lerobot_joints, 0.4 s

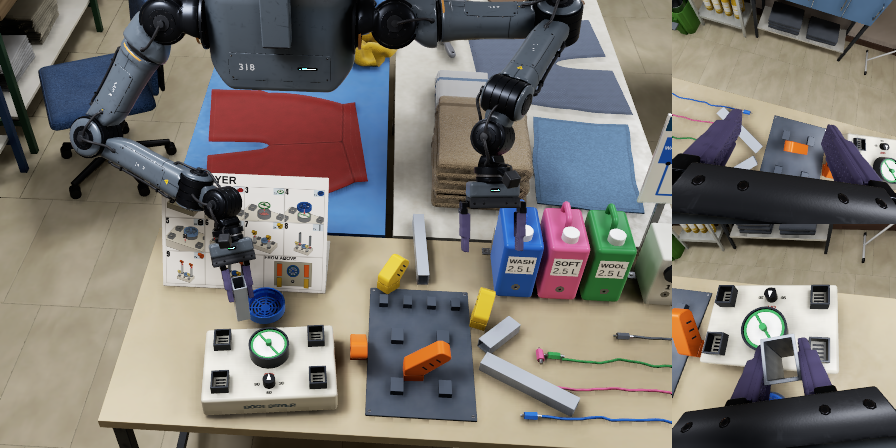R joints 15 39 -66 116 7 -60 -131, 414 -70 1046, 61 22 -76, 34 -94 0, 33. L joints 30 96 -33 126 -54 -20 -57, 471 451 1295, 61 5 -79, 9 -100 0, 94. Torso joints 678. Base. Camera 1560 210 2383, -72 -4 -69, -6 100 0
{"right_j1.pos": 14.8, "right_j2.pos": 38.8, "right_j3.pos": -65.8, "right_j4.pos": 116.5, "right_j5.pos": 6.6, "right_j6.pos": -60.3, "right_j7.pos": -130.8, "right_grip.pos": 36, "left_j1.pos": 30.4, "left_j2.pos": 96.0, "left_j3.pos": -33.1, "left_j4.pos": 125.9, "left_j5.pos": -53.6, "left_j6.pos": -19.9, "left_j7.pos": -57.0, "left_grip.pos": 100, "t1.pos": 678.1, "forward.pos": 0.0, "left.pos": 0.0, "turn_left.pos": 0.0}

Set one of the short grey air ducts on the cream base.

{"right_j1.pos": 17.8, "right_j2.pos": 31.2, "right_j3.pos": -54.9, "right_j4.pos": 104.7, "right_j5.pos": -3.1, "right_j6.pos": -61.5, "right_j7.pos": -124.0, "right_grip.pos": 0, "left_j1.pos": 30.4, "left_j2.pos": 96.0, "left_j3.pos": -33.1, "left_j4.pos": 125.9, "left_j5.pos": -53.7, "left_j6.pos": -19.9, "left_j7.pos": -57.0, "left_grip.pos": 100, "t1.pos": 677.8, "forward.pos": 0.0, "left.pos": -0.2, "turn_left.pos": 0.0}
